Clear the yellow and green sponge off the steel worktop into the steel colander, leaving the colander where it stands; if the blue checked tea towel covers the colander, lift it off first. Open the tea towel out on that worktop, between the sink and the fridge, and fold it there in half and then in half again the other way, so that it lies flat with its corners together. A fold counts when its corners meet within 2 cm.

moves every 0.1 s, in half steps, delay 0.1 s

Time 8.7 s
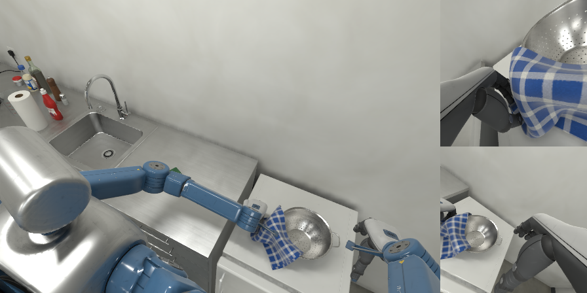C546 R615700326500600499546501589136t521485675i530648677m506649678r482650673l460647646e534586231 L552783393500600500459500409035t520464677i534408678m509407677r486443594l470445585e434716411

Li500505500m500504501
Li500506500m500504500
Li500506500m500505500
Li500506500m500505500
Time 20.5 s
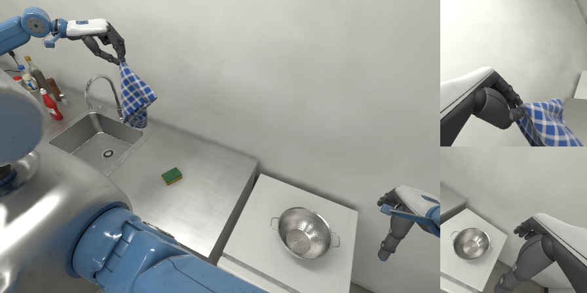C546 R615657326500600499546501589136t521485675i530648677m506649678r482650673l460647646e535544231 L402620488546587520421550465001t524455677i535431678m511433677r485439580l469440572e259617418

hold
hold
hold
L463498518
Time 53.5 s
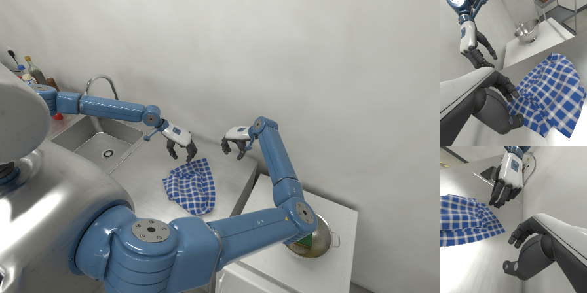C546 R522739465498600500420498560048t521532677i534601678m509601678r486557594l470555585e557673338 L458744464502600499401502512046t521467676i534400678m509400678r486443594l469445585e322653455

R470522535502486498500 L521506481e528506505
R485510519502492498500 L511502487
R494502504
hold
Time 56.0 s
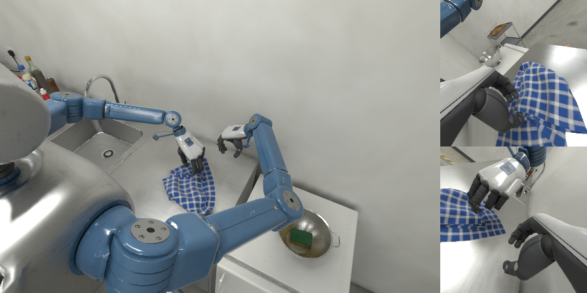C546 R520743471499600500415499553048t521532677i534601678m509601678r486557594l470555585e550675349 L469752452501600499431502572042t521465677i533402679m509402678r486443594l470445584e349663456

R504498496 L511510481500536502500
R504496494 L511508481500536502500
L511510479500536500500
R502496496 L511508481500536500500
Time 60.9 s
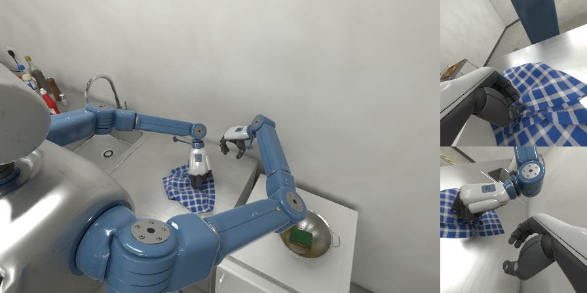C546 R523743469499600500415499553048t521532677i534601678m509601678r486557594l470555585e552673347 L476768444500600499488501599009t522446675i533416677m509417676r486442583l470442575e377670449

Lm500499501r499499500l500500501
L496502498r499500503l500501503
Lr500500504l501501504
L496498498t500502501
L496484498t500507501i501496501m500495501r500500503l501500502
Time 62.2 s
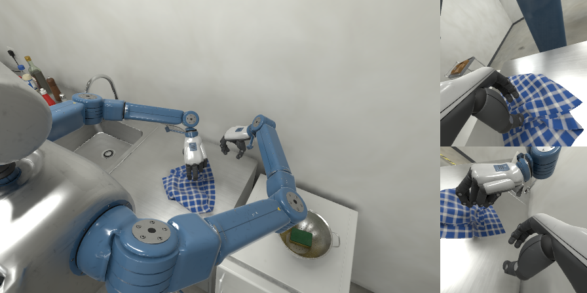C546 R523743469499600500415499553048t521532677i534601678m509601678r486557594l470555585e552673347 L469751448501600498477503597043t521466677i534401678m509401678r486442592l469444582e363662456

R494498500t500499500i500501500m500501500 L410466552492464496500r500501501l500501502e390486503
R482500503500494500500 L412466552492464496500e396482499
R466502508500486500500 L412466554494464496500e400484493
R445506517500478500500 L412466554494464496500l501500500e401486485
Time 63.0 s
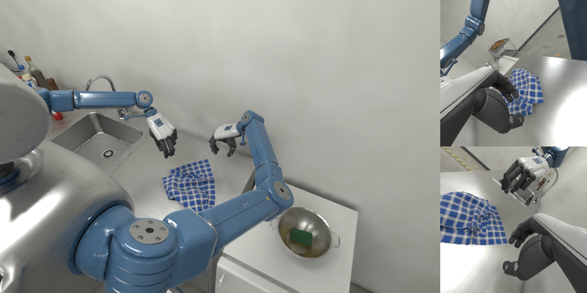C546 R506746474499600500405499531050t521531677i534602678m509602678r486557594l470555585e539673362 L430736473511599492429514569043t521466677i534401678m509401678r486443594l470444584e308652450

R421522514500468500500 L432472539494472498500
R428526507500470500500 L449478528496478498500
R438526503500472500500 L469486516498486500500
R454522500502478500500 L486492507
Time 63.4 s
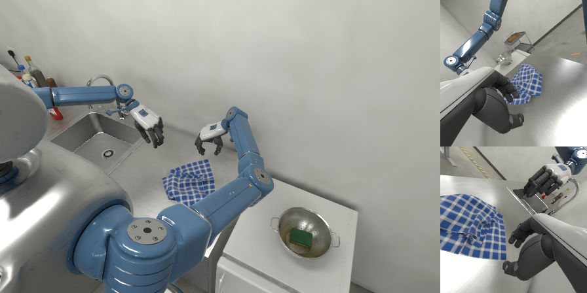C546 R491751477499600500400499510050t521531677i534602678m509602678r486557594l470555585e529674371 L417731480515598490418518554043t521466677i534401678m509401678r486443594l470444584e298649446

R470512499502486500500
R488504497
R498500496
hold
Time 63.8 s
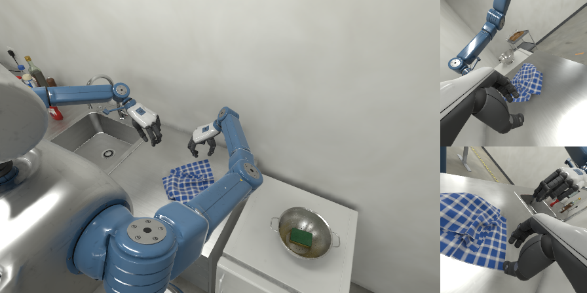C546 R484755478499600500400499498050t521531677i534602678m509602678r486557594l470555585e523674376 L415731481515598490416518552043t521466677i534401678m509401678r486443594l470444584e296649446

hold
hold
hold
L504498496
R506498492 L504496494
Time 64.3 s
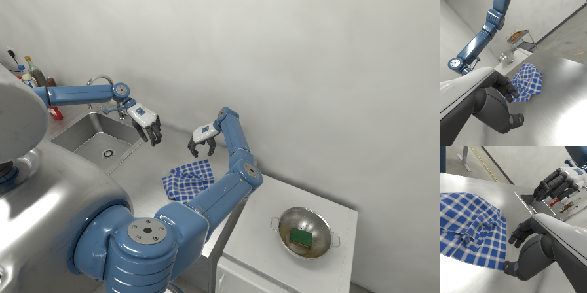C546 R484755478499600500400499498050t521531677i534602678m509602678r486557594l470555585e522674376 L415731481515598491417517552043t521466677i534401678m509401678r486443594l470444584e296649446

L504496494
L502496496
hold
hold
R496510492500496500500i500499500m500499500
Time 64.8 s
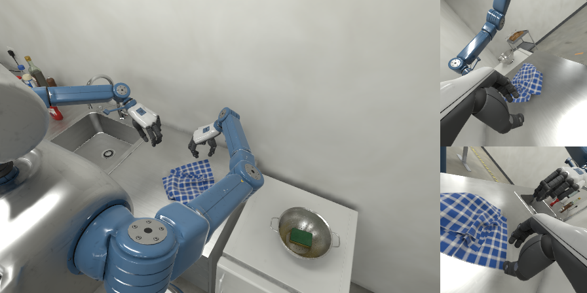C546 R484755477499600500400499498050t521531677i534602678m509602678r486557594l470555585e523675375 L415730481515598491417517552043t521466677i534401678m509401678r486443594l470444584e296649446

R491524484500490500500
R487538479500488500500
R485540479500488498500
R489536482500490498500
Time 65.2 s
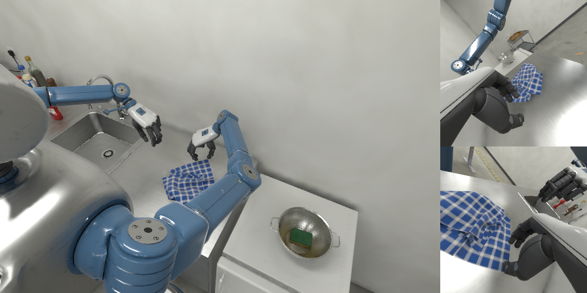C546 R482761475499600500400499492049t521531677i534601678m509602678r486557594l470555585e520677375 L415730481515598491417517552043t521466677i534401678m509401678r486443594l470444584e296649446

R493526488500494500500
R500520492
R500520496
R500520498
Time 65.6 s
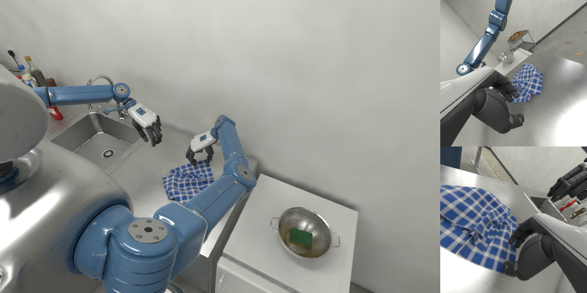C546 R481767473499600499401499488049t521531677i534601678m509601678r486557594l470555585e517679376 L415730481515598491417517552043t521466677i534401678m509401678r486443594l470444584e296649446

R500516496
R500508496
Rt500501500
R502502494
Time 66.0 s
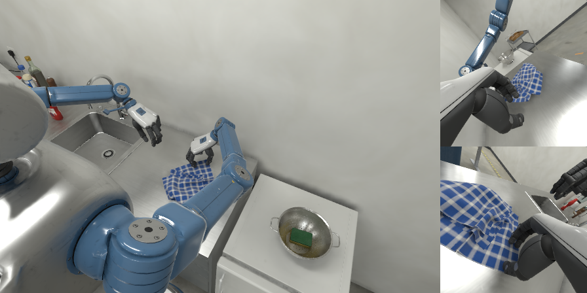C546 R481770474499600500401499488049t521531677i534601678m509601678r486557594l470555585e515679377 L415730481515598491417517552043t521466677i534401678m509401678r486443594l470444584e297649446

L502498498
Rt500504500i500496500m500497500
Rt500505500i500495500m500495500
Rt500505500i500495500
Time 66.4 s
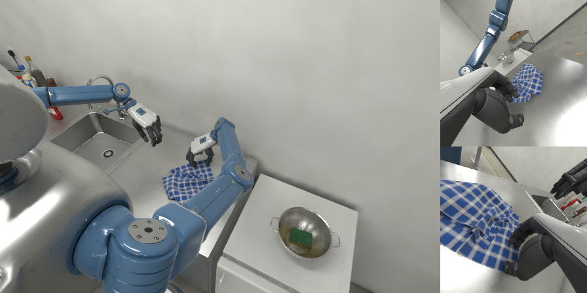C546 R481770473500600500401500488048t521532677i534600678m509601678r486557594l470555585e515679377 L415730481515598491417517552043t521466677i534401678m509401678r486443594l470444584e297649446

Rt500505500i500495500m500495500
Rt500505500i500495500m500495500
Rt500505500i500495500m500495500
Rt500505500i500495500m500495500
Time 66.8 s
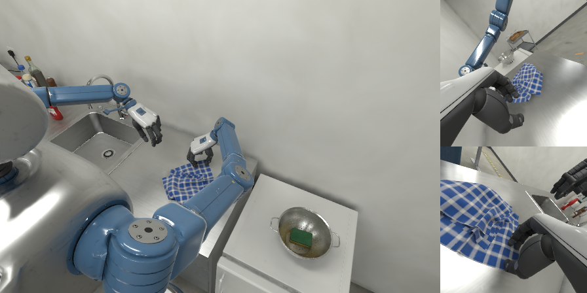C546 R481770474500600500401500488036t521537677i534594678m509594678r486557594l470555585e515679377 L415730481515598491417517552043t521466677i534401678m509401678r486443594l470444584e297649446

Rt500505500i500495500m500495500
Rt500505500i500494500m500495500
Rt500506500i500494500m500495500
Rt501506500i500494500m500495500
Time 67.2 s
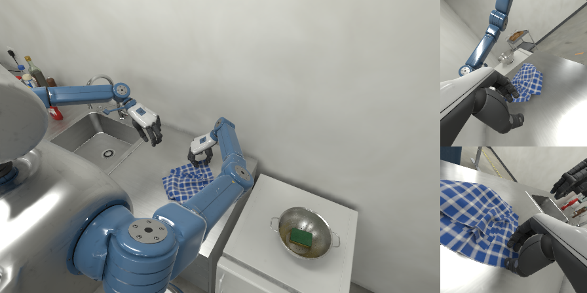C546 R481770474500600500401500488025t521541677i534588678m509588678r486557594l470555585e515679377 L415730481515598491417517552043t521466677i534401678m509401678r486443594l470444584e297649446

Rt501506500i500494500m500495500
Rt501506500i500494500m500495500
Rt500506500i500493500m500495500
Rt500506500i500493500m500495500
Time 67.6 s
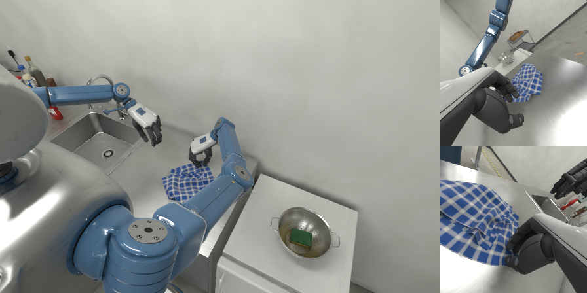C546 R481770474500600500401500488011t521548677i534580679m509581678r486557594l470555585e515679377 L415730481515598491417517552043t521466677i534401678m509401678r486443594l470444584e297649446

Rt500507499i500492499m500495500
Rt500507500i499492499m500495500
Rt500507500m500495500
Rt501506500m500495500
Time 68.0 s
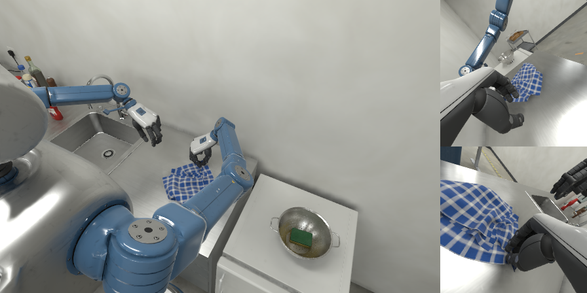C546 R481770473499600500401499488000t521554677i534572678m509576678r486557594l470555585e515679377 L415730481515598491417517552043t521466677i534401678m509401678r486443594l470444584e297649446

Rt501508499m500495500
Rt501509497i499497499m500497498r500500499
Rt503522492i497491497m499491495r500500496l500501497
Rt504533486i495485494m499486492l501500496
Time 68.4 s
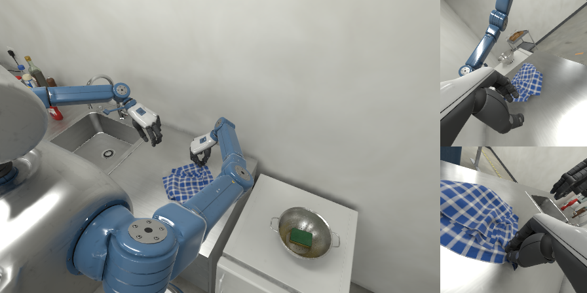C546 R481770473499600500401499488000t521558678i534570678m509571678r486557594l470555585e515679377 L415730481515598491417517552043t521466677i534401678m509401678r486443594l470444584e297649446

Rt505534485i495483493m498485492r500500496l501501496
Rr500500496l501501496
Rr500500496
Rr500500496l501501497
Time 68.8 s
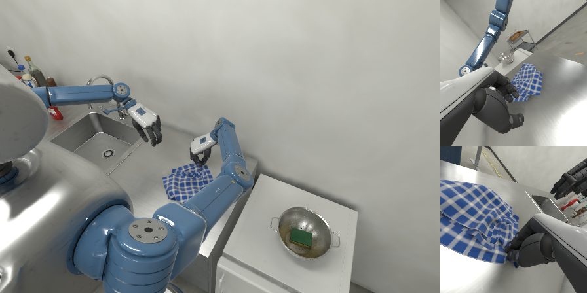C546 R481770473499600500401499488000t519562676i533569678m504569677r486557589l470557580e515680377 L415730481515598491417517552043t521466677i534401678m509401678r486443594l470444584e297649446

Rr500501496l500501497
Rr500501496l500501497
Rm504490494r499501496l500501497
Rr499501496l500501497
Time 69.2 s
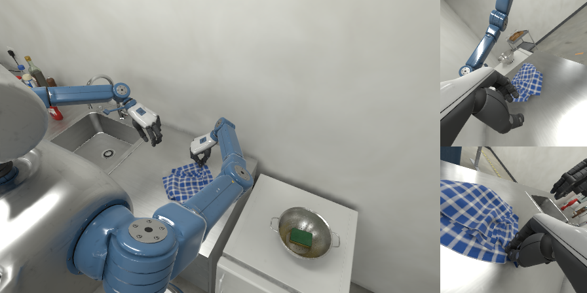C546 R481770473499600500401499488000t520563676i534569678m504567676r486558584l470558576e515680377 L415730481515598491417517552043t521466677i534401678m509401678r486443594l470444584e297649446

R502492496l500501497e493486512
R502478496r500502498
R502462496
R500454494r500502499
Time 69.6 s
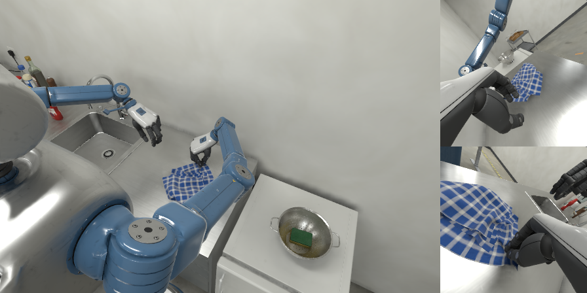C546 R481769474499600500401499488000t523562676i535570678m511568676r486559580l469559573e517678377 L415730481515598490417517552043t521466677i534401678m509401678r486443594l470444584e297649446

R502450494r499502499
R504450494
R504446492500506502500
R510438490500514506500t498498500i499503500m498505501r500499503l501499503
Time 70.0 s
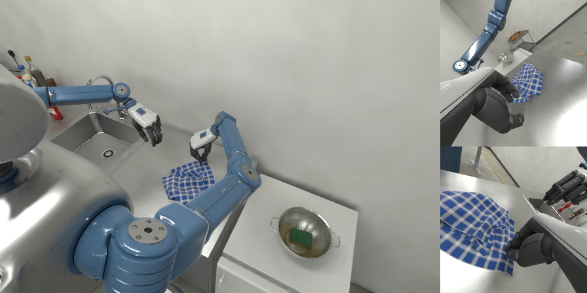C546 R481759473499600500401499488000t523562676i535570678m511568676r486561579l469559572e522676375 L415730481515598491417517552043t521466677i534401678m509401678r486443594l470444584e297649446

R515432485500520510500i499503500r500497508l501498507
R517432483498522510500m498505502r500497510l501497508e541492470
R515440483498520510500t500502499i500501499m499503501r500498508l501498507e535490476
R511454487498514508500i500501499r500500501l501500501
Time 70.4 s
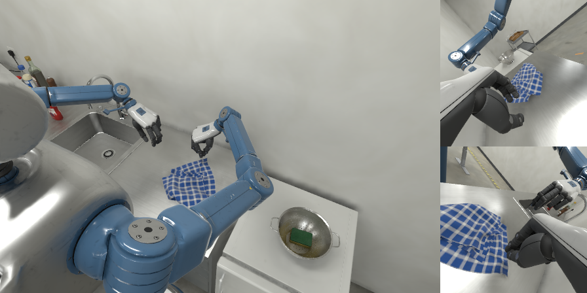C546 R483746471495600501400495501000t522560676i534571678m508570676r486558587l469557578e532676367 L415730481515598490417518552043t521466677i534401678m509401678r486443594l470444584e297649446

R506474492500510506500t501500499i501503500m500503501
Ri501504500r500500499l501500500
Rt501501499i501504500r500500501
Rt501503499i501504500m500499500r500500501l501500500
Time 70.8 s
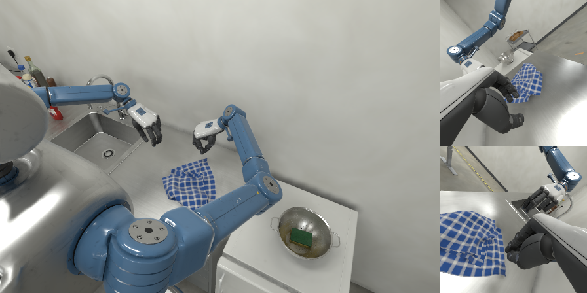C546 R485739470491600501401491509000t520558676i533569678m508574678r486558588l470556580e537675363 L415730481515598490417517552043t521466677i534401678m509401678r486443594l470444584e297649446

Ri501504500r500500499
R500504496500498500500t502500499i502508501m500502500
R496516498500494498500t502488501i504518502m501513501r500500501l500500501
R492528500500492496500t502475500i503531502m500521501r500500503l500500502
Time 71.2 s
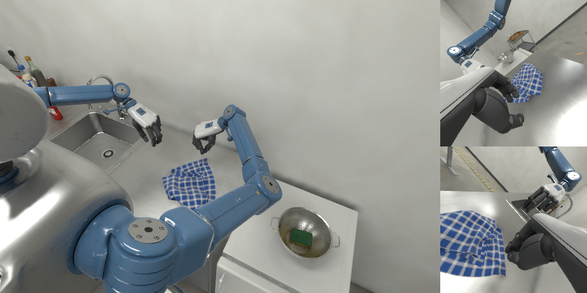C546 R485740470491600501401491508000t519558676i533569678m508574678r486558588l470557580e536676364 L415730481515598490417517552043t521466677i534401678m509401678r486443594l470444584e297649446

R490530502500492496500t500472501i501523499m500524500r500498504
R492530502500492496500t500481500i499518499m500518500r500500503l500500502
R492528502500490496500t500492500i498509499r500500503l500500502
R490530500502490496500t500499500i499505500
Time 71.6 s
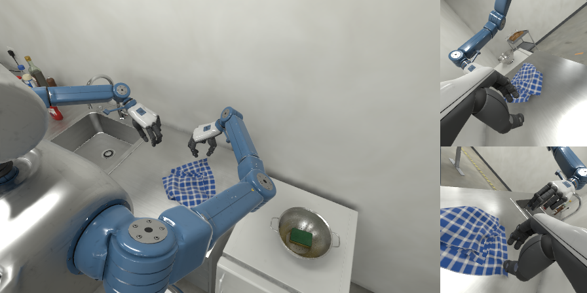C546 R483747471494600500400494502046t521531676i535598679m508599678r486557592l470556582e532676367 L415730481515598491417517552043t521466677i534401678m509401678r486443594l470444584e297649446

R492530500502492496500l501499501
R492530500500492496500t500501500m500500499l501499501
R492528502500492496500
R490530502502492496500i499499499
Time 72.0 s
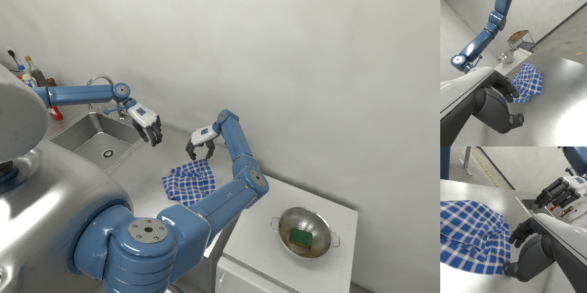C546 R481754472496600499400496495052t521530676i534603679m508603678r486557594l470556584e526677371 L415730481515598491417517552043t521466677i534401678m509401678r486443594l470444584e297649446

R490530502502492496500
R492530500500492496500
R496526500500494498500
R498526498502496498500
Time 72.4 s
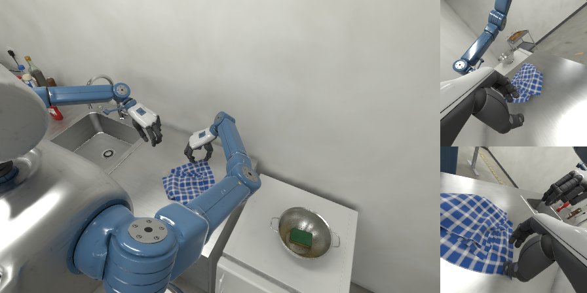C546 R479761473498600499401498489051t521530676i533602678m508603678r486557594l470555584e520678375 L415730481515598491417517552043t521466677i534401678m509401678r486443594l470444584e297649446

R500524496
R500524496
R500524496
R500524496
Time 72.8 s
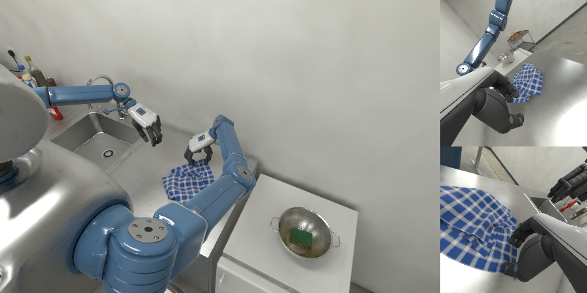C546 R479767473499600500401499487051t521530676i533602678m508603678r486557594l470555584e517679376 L415730481515598491417517552043t521466677i534401678m509401678r486443594l470444584e297649446

R500522496
R502516496
Rt500503500i500499500m500499500r500500499
Rt500508499i500496499m500496499r500500496l500501497
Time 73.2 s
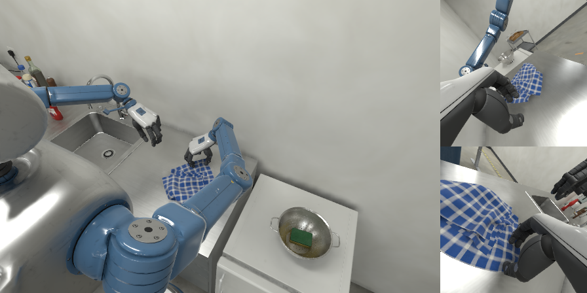C546 R479770474500600500401500487051t522530676i533602678m508603678r486557594l470555584e514680377 L415730481515598491417517552043t521466677i534401678m509401678r486443594l470444584e297649446

Rt501514498i500494499m500494498l501500496
Rt501514498i499493499m500494499r500500496l501501496
R500510494t501509499r500500496l501501496
Rt500501500i500497500r500500496
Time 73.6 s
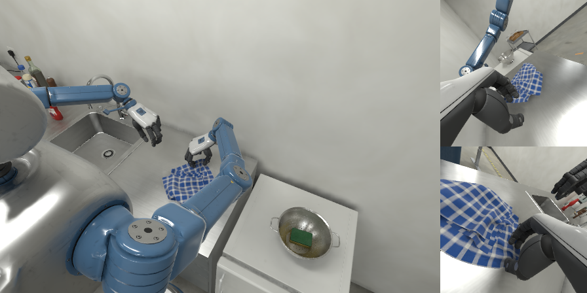C546 R479771474500600500401500487035t522541674i534598677m508597676r486557590l470556581e514680377 L415730481515598491417517552043t521466677i534401678m509401678r486443594l470444584e297649446

Rt500497502m500500501r500501496l500501497
Rt500495502i500499501r500501496l500501497
Rt500501500i500496500m500498500
R504508494t501512497i499490499m500492498r499502498
